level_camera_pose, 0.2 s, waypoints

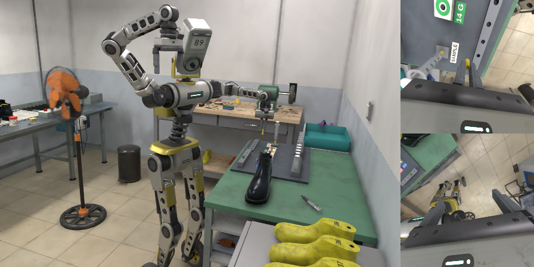R -122 107 1237, 0 100 0, -67 0 -74, 110. L 414 503 1858, 0 100 0, -94 0 35, 10. Base. Camera 624, 1 28 96, 100 -4 0
R470527559500600500433500426110 L604626714500600500406500535010 B500500500

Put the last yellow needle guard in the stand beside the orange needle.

L608626703500600500406500535008
